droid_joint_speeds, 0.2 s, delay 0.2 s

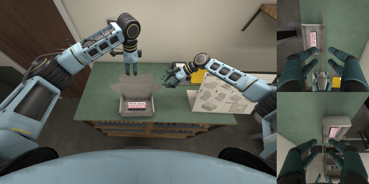R joints 61 52 -75 82 115 -64 -166, 514 -169 1061, -1 67 -74, -100 -2 0, 27, tips 18 -22 131, 19 22 131, -19 22 131, -19 -22 131. L joints 77 15 -69 80 73 -104 -118, 510 34 1168, 0 0 -100, 100 2 0, 28, tips 18 22 131, 19 -22 131, -19 -22 131, -19 22 131. Torso joints 888. Base. Head 0 58. Camera 124 -1 1574, 53 0 -85, 0 -100 0

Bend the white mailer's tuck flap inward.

[-0.08, -0.13, -0.05, -0.04, -0.07, 0.15, 0.00, 0.75, 0.000, 0.000, 0.000, 0.000, 0.000, 0.000, 0.000, 0.000, 0.000, 0.000, 0.000, 0.000, -0.19, 0.04, -0.11, 0.02, -0.15, 0.20, -0.02, 0.77, 0.000, -0.013, 0.000, 0.000, 0.012, 0.002, 0.000, 0.011, 0.000, 0.000, -0.011, 0.000, 0.000, 0.000, 0.000, 0.00, 0.00, 0.00]
